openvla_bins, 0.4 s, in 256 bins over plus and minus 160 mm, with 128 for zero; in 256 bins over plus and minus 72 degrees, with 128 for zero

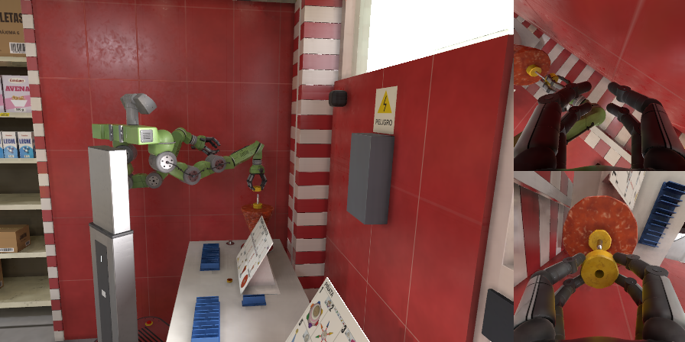R 0 106 2092, -1 99 16, -93 5 -36, 39, tips 19 -27 146, 18 27 146, -18 29 146, -18 -29 146. L -257 -143 2101, 81 28 51, 3 -90 44, 23, tips 19 19 146, 18 -20 147, -18 -20 147, -18 20 147. Base. Camera 864, 1 -98 -17

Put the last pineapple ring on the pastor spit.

133 136 115 128 128 128 49 128 128 128 128 128 128 128 128 128 128 128 128 128 128 128 128 128 128 47 128 128 128 128 128 128 128 128 128 128 128 128 128 128 128
